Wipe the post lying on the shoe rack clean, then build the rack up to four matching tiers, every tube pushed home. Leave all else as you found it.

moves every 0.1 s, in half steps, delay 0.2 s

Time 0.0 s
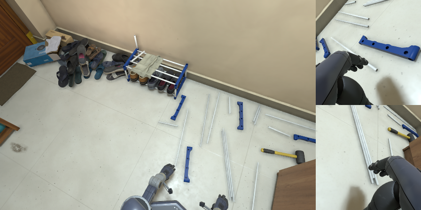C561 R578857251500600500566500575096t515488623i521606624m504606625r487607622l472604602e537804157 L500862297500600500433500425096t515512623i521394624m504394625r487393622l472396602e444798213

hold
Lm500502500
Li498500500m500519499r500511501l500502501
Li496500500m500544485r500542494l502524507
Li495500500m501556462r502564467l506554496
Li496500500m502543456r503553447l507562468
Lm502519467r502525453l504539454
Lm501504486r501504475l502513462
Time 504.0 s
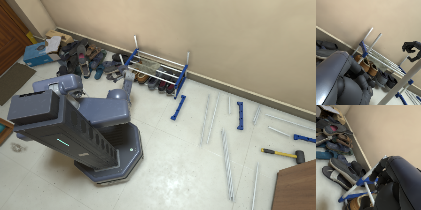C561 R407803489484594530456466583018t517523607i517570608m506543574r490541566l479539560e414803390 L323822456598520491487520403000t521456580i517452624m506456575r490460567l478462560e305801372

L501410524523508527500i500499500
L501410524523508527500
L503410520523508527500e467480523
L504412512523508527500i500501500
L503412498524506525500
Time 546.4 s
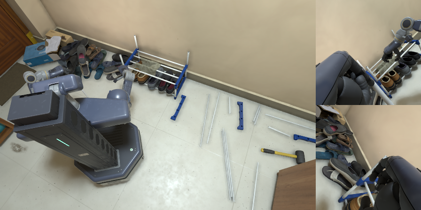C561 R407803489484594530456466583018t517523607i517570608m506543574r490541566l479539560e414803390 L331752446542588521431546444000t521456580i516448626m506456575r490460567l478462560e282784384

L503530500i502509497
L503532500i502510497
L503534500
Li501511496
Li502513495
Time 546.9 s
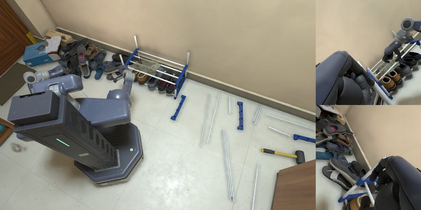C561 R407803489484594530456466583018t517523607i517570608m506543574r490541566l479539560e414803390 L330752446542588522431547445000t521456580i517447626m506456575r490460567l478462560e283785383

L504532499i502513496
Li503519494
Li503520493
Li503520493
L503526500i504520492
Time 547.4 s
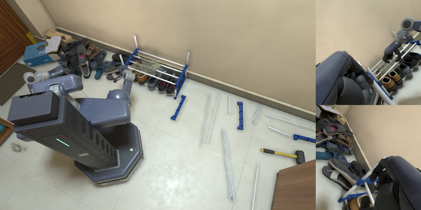C561 R407803489484594530456466583018t517523607i517570608m506543574r490541566l479539560e414803390 L330752446542588522431547445000t521456580i516444627m506456575r490460567l478462560e283785383

L502512496i504521492
L501504494i504519493
L503502498i503517492
L503504500
Li502510495
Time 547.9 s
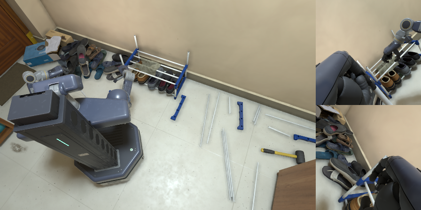C561 R407803489484594530456466583018t517523607i517570608m506543574r490541566l479539560e414803390 L330751445541589520430545444000t521456580i518458622m506456575r490460567l478462560e282783384

Li501504498
L500510497
L499514496i501504498
L499518496i500502499
L500520497i500501500
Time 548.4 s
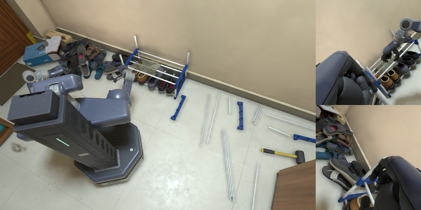C561 R407803489484594530456466583018t517523607i517570608m506543574r490541566l479539560e414803390 L330751445541589520430545444000t521457581i519463620m506456575r490460567l478462560e281783385

L500522497i500502499
L500524500i500502499
L500526500i500503499
L502528499
L502530499i500504499
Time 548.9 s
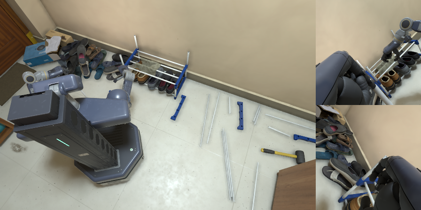C561 R407803489484594530456466583018t517523607i517570608m506543574r490541566l479539560e414803390 L330751445541589521431545444000t521457581i518455623m506456575r490460567l478462560e282784384

Li501505498
Li501508497
hold
L504528499i501509497
hold
L503524500i502509497
L504514505i502510496
L505506506
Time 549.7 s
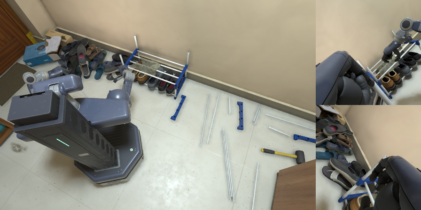C561 R407803489484594530456466583018t517523607i517570608m506543574r490541566l479539560e414803390 L330752445542588522431546444000t521456580i517449625m506456575r490460567l478462560e283785383

L505502504i501508497
L503502500i501507497
hold
L500506497i501504498
L500510497i500503499
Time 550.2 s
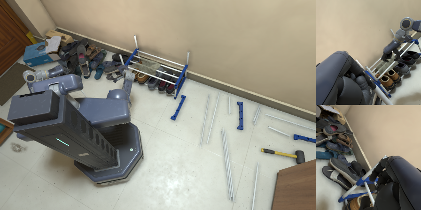C561 R407803489484594530456466583018t517523607i517570608m506543574r490541566l479539560e414803390 L330751446541589520430544444000t521457581i518457623m506456575r490460567l478462560e282783385

L500512497i500502499
L500516497
L499520496i500502499
L499522496i500501499
L500524497i499500500
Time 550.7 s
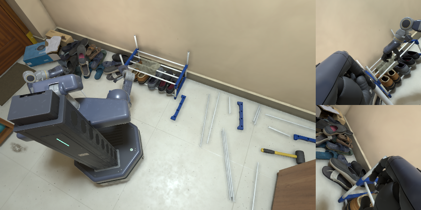C561 R407803489484594530456466583018t517523607i517570608m506543574r490541566l479539560e414803390 L330751445541589520430545444000t521457581i518455623m506456575r490460567l478462560e282783385

L502526499i499499500
L502528499i499498500
L502530499i499500500
L503530500
hold
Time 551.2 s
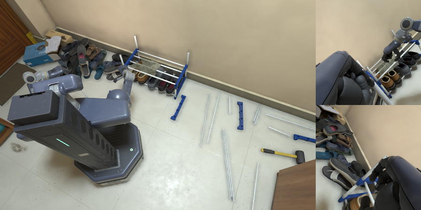C561 R407803489484594530456466583018t517523607i517570608m506543574r490541566l479539560e414803390 L330752445542588521431546444000t521456580i517449625m506456575r490460567l478462560e283784384

L504528499i501509497
Li501511497
hold
Li501511497
L503522498i502512496
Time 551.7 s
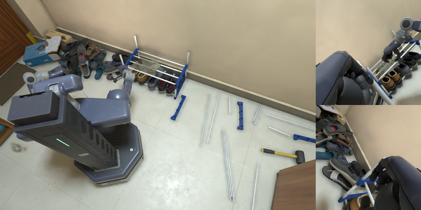C561 R407803489484594530456466583018t517523607i517570608m506543574r490541566l479539560e414803390 L330752445542588522431547445000t521456580i516443627m506456575r490460567l478462560e283785383

L505512496i502513496
L505506496i502513496
L504504499i501508497
L504504499
Li501504498
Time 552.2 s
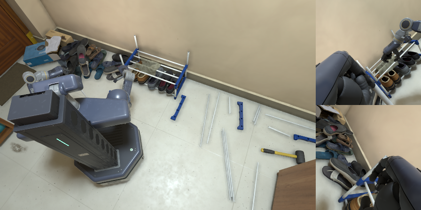C561 R407803489484594530456466583018t517523607i517570608m506543574r490541566l479539560e414803390 L330751445541589520430545444000t521456580i517454624m506456575r490460567l478462560e282784384

L502508499
L500512497i500502499
L499516496i500501499
L499520496i500500499
L500522497i499500500
